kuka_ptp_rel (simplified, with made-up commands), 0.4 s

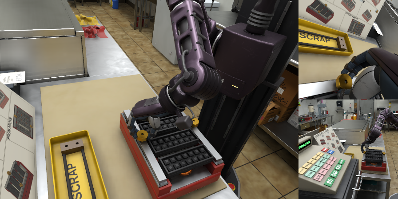R joints 129 -4 -136 83 111 -80 129, 531 -21 113, 0 0 -100, 45 -89 0, 21, tips 9 21 104, 21 55 106, 6 55 105, -8 35 48, -18 35 43. Torso joints 537. Base. Camera 797 207 484, -62 -51 -60, -70 71 11

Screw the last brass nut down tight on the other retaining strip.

PTP_REL {A1 0.59, A2 -1.31, A3 -1.88, A4 -0.98, A5 2.52, A6 0.64, A7 0.13}
GRIP(40.7)
SET_thumb({thumb_x 1.6, thumb_y -12.5, thumb_z 0.2})
SET_index({index_x 1.0, index_y 11.5, index_z 0.4})
SET_middle({middle_x -1.0, middle_y 13.1, middle_z 0.6})
SET_ring({ring_x 0.2, ring_y -1.5, ring_z 1.8})
SET_little({little_x -0.3, little_y 0.4, little_z 2.3})
